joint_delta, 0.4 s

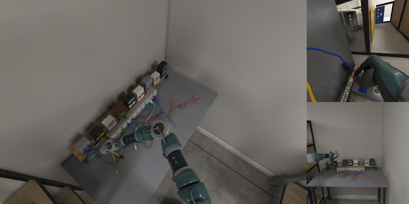R joints 76 65 -110 78 -24 5 54, 639 -396 121, 61 -33 -72, 49 87 1, 0, tips 15 38 124, 18 51 125, 6 45 62, -10 43 56, -22 42 51. Torso joints 812. Base. Camera 224 -186 1119, 7 -55 -83, -99 -14 0

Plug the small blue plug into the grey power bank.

R505503490518501470500500t504532484i506470482m500500500r500500500l500500500
